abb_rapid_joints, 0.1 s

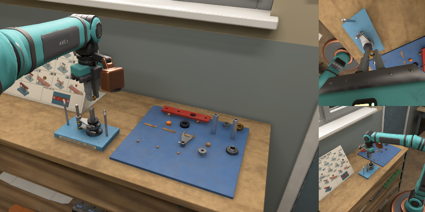R joints 5 -7 105 -1 82 118, 581 -45 161, 0 -1 -100, 84 -54 0, 17. Base. Camera -205 -327 619, 85 6 -52, 9 -100 3
MoveAbsJ [4.7,-7.1,104.9,-0.6,82.3,118.4], vmax, fine, tool0;
g_MoveTo 16.7;
Set_base [0.0,0.0,0.0];

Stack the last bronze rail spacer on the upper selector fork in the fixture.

MoveAbsJ [-1.1,-7.6,105.9,0.0,81.9,123.0], vmax, fine, tool0;
g_MoveTo 9.1;
Set_base [0.1,0.0,0.0];
